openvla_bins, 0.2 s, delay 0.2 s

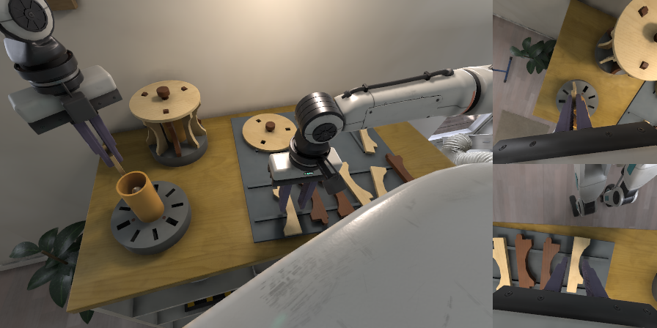R 110 96 542, 0 64 76, -99 12 -10, 37. L -275 -13 459, 0 64 77, 71 -54 45, 7. Base. Head -32 50. Camera 528, 0 -64 -77

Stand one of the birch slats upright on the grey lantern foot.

127 131 131 128 128 128 73 128 130 130 128 128 128 1 128 128 128 128 128
